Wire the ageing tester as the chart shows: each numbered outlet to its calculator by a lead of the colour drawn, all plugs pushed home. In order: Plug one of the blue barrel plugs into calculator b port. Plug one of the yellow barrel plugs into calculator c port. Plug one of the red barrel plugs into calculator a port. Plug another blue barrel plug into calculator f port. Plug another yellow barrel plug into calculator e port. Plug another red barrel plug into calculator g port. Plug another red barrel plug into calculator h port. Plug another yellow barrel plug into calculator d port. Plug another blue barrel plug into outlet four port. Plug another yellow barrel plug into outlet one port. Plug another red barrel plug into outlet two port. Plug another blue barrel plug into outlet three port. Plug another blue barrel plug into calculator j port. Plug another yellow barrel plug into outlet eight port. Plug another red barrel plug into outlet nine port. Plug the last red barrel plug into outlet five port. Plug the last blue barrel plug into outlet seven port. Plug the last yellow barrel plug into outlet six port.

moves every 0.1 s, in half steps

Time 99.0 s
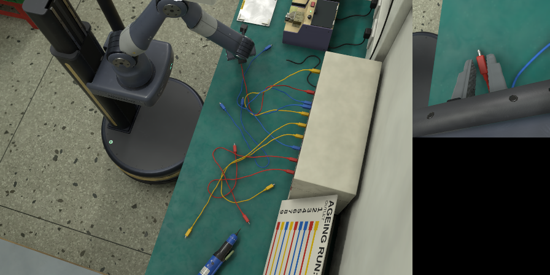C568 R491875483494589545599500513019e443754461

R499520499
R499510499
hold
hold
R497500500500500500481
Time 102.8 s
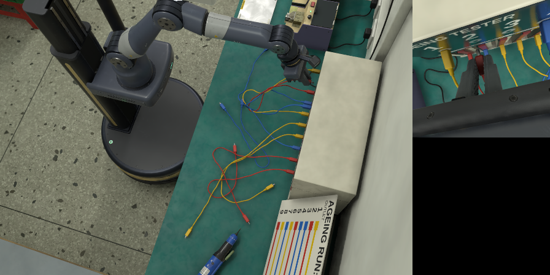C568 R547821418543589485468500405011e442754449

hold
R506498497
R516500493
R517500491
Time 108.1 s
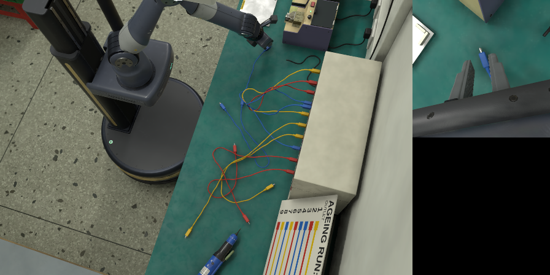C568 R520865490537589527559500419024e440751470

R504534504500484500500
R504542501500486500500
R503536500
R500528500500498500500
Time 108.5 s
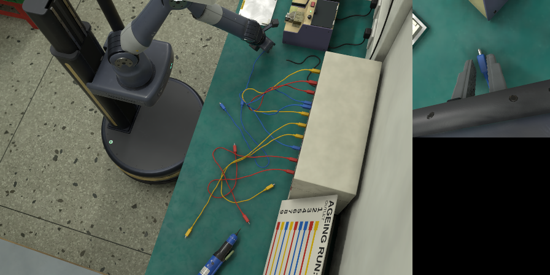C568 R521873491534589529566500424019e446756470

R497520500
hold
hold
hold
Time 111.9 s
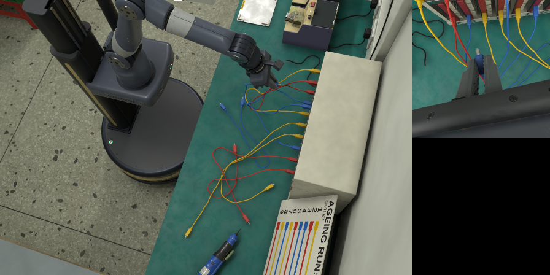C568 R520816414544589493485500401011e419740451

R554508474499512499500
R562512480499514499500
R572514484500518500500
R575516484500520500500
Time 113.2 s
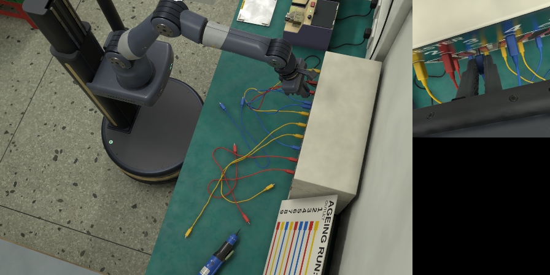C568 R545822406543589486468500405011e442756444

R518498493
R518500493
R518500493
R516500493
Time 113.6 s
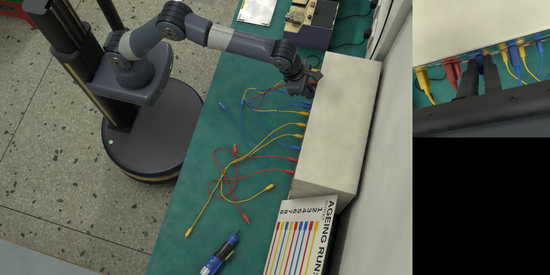C568 R548821405542590486468500405011e445759443

hold
hold
R503500497
R497500500
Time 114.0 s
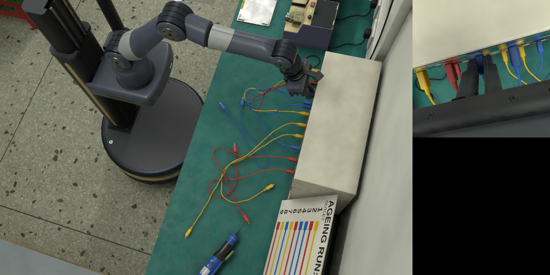C568 R548821405542590486468500405011e445759443

R494500500
hold
hold
R497500500499500501515
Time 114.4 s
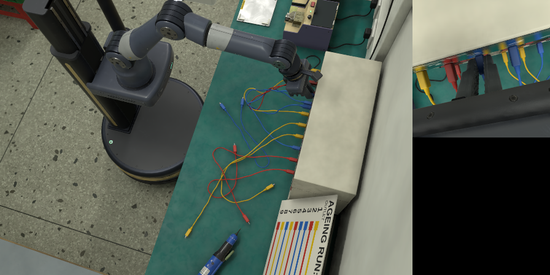C568 R548821405544589486468500405011e444758443

R497500500499500501513
hold
hold
hold
hold
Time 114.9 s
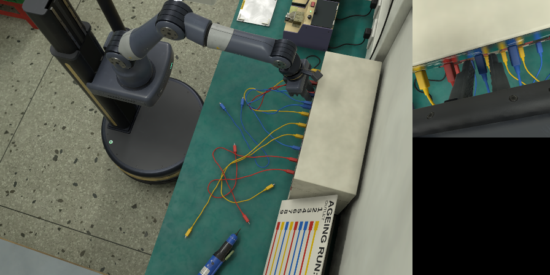C568 R548822405543589485468499405024e444758443

R484482504501496499500
R472468509503492500500
R463470509501482501500
R458486512501472501500
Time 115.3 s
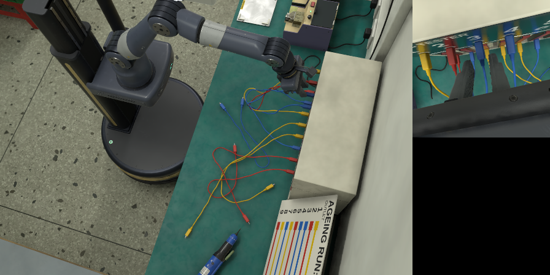C568 R543817407544589489476500403024e439754444

R451498513501462501500
R442506516501452501500
R436514519501446501500
R434518519501444501500
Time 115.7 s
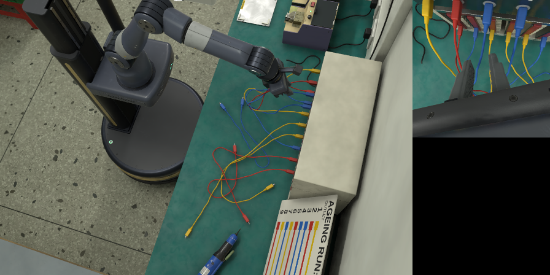C568 R531819410544590505510501400024e431748443

R435524517501444501500
R436530516501442501500
R438536515501442499500
R439540513503442497500
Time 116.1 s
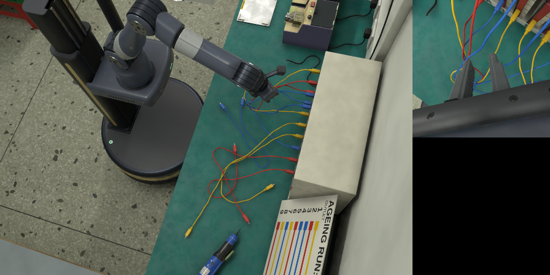C568 R517825414538590523551501414024e426746441

R441544515504442499500
R442548513504442499500
R442548513503442497500
R441548515506442497500
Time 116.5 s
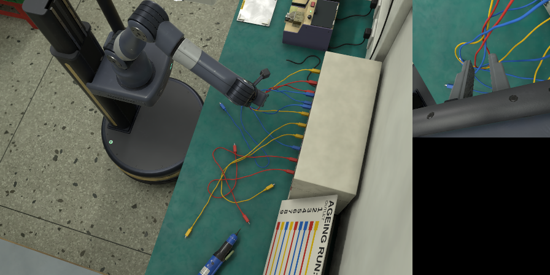C568 R503837417524588541586501448024e427748436

R441546515506444497500
R439548513507442499500
R441548515508444497500
R442548513508444497500
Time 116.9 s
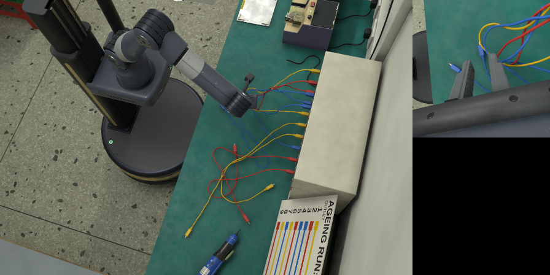C568 R492847420507585552599501484024e430752432

R442546513508444500500
R442548513508444500500
R442548513510444501500
R445544513510448501500
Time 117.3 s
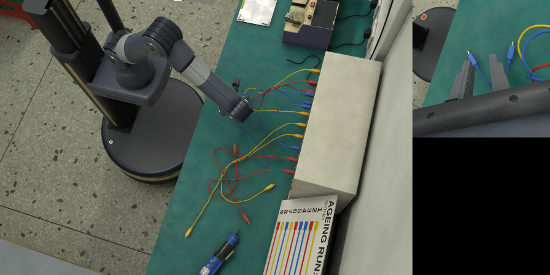C568 R478859423481581556595501531024e435757429

R456542510507458501500
R468534507506470503500
R482518504504484501500
R493506501
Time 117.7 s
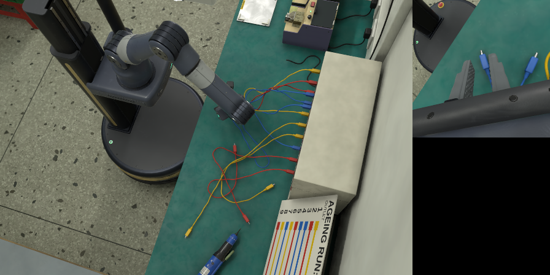C568 R472865424470579554587500549024e439761428

hold
hold
R496516507499494499495
R492534514499488499500
R490540513
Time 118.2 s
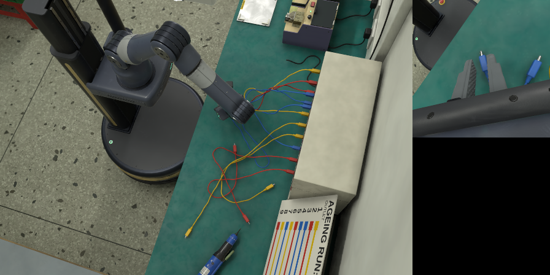C568 R472869426468579552585500552019e441762428

R494538506499496501500
R497530503
R499522501
R499510501
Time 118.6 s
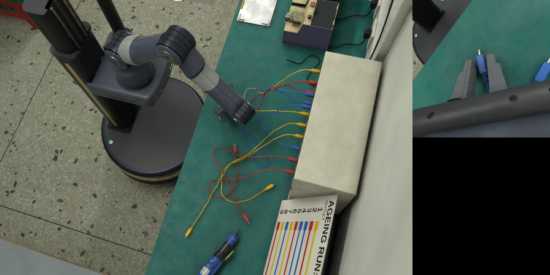C568 R471876427466579551584501554019e444766427

hold
R499500501500500500481
hold
hold
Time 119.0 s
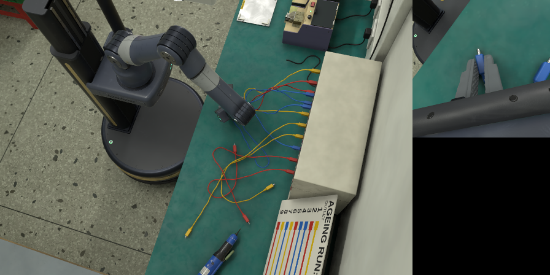C568 R471876427466579551584501554011e444766427

hold
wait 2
R499476499
R499452496499504499500
R503432486499522499500
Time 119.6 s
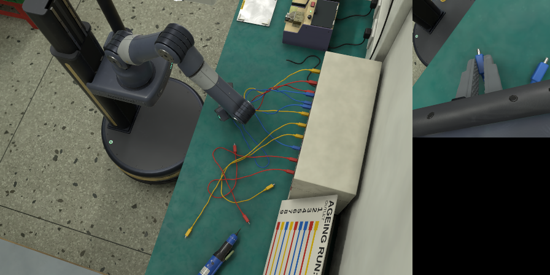C568 R471871426467579551585500553011e442763428

R507422473500542500500
R511420460503552500500
R515420450501558499500
R519424446500558500500
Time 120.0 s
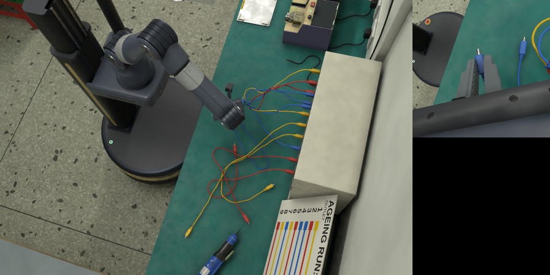C568 R474854418489579560598500518011e430755426

R521428442500558500500
R524434436500558500500
R526438431500558500500
R531448426500558500500
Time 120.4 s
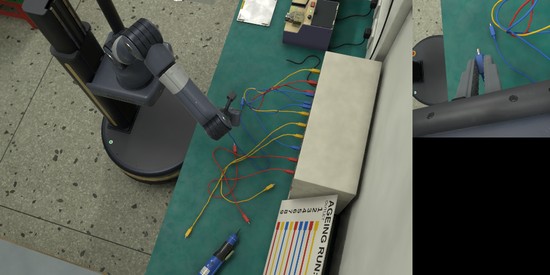C568 R479839404516579559597500474011e421751424

R531456421500560500500
R532470416500560500500
R533482412499560499500
R532498411497560500500
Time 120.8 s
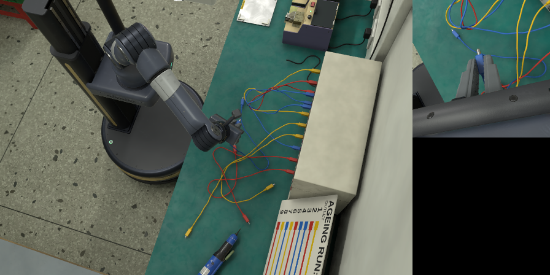C568 R487832385540579547575501434011e418751420

R532512411497560500500
R532526414499558499500
R532536416500558500500
R532544422497560500500
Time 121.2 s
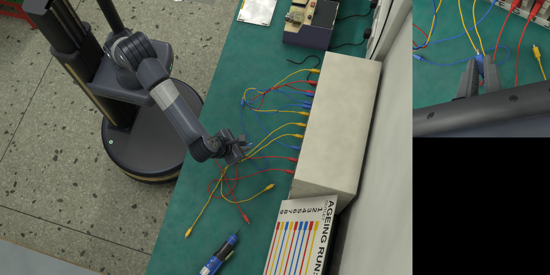C568 R494837366556579525539501408011e418755415

R533552429497556500500
R535556439497538500500
R535554447499520501500
R534542460499516501500
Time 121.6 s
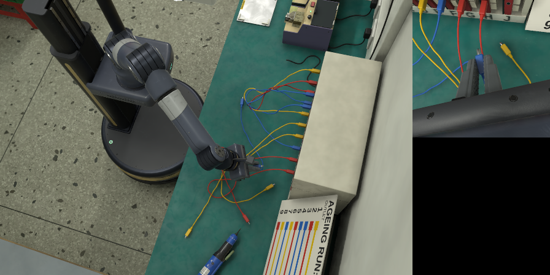C568 R501847353561579507511501401011e423763409

R534530471499522501500
R539522477499532501500
R547522476497540500500
R547526478497540500500
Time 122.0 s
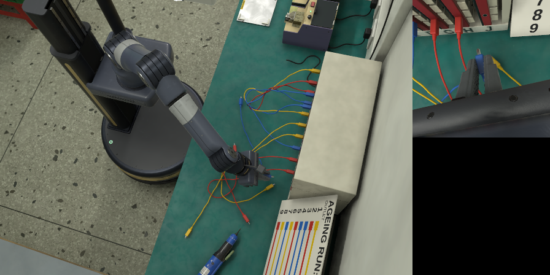C568 R510854345560580493487501401011e429768408

R545526483499536499500
R540522488499524499500
R534514491499512499500
R518506496
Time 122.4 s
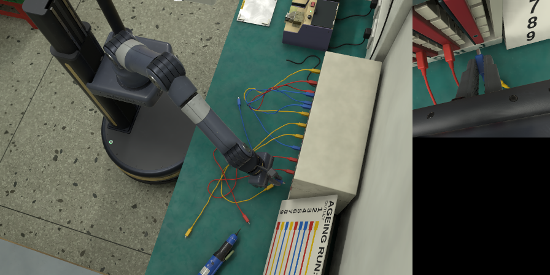C568 R520859342558579481468500405011e436773409

R506500500
hold
hold
hold
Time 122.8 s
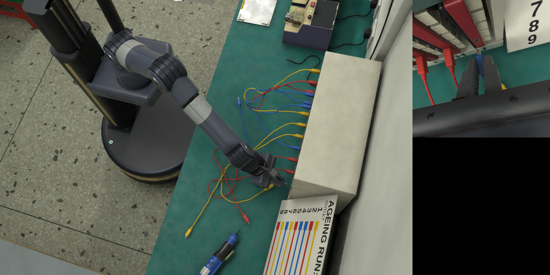C568 R521860342558579481468500405011e436774409

hold
hold
R497498503
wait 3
R506498497
R511498494
